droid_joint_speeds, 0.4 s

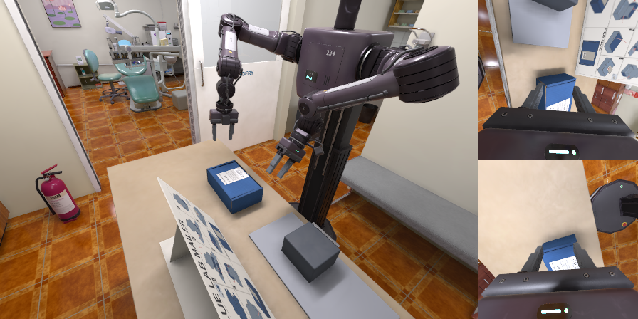R joints 109 33 -122 103 -64 6 84, 493 -150 181, 9 0 -100, -96 27 -8, 60. L joints 102 38 -127 132 -58 -49 84, 435 140 160, 61 -1 -79, 79 -2 61, 59. Torso joints 858. Base. Camera 880 582 635, -45 -69 -57, -85 53 2

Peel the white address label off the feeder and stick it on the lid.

done
